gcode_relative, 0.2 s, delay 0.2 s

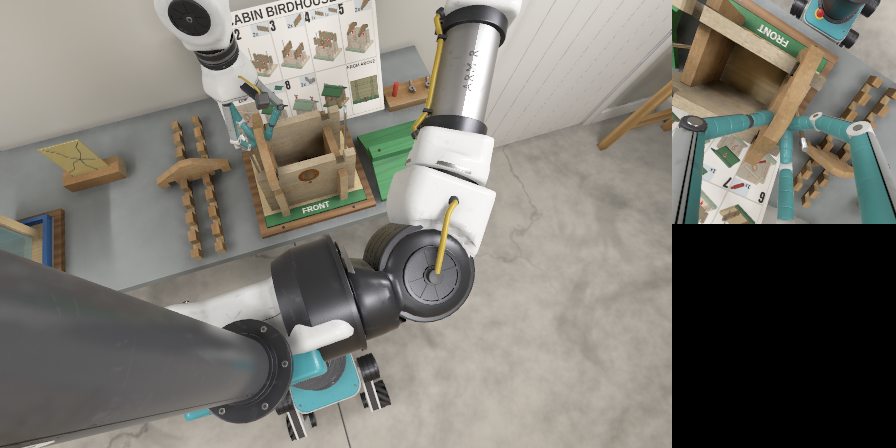R 405 -61 215, 0 -2 -100, 4 100 -2, 10, tips 0 -19 199, 5 5 197, -5 5 197. Base. Camera -38 -97 792, 35 -9 -93, -32 -95 -3

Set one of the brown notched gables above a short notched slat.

G91 G1 X0.2 Y0.0 Z-1.9 A0.0 B0.0 C0.0 S20.6
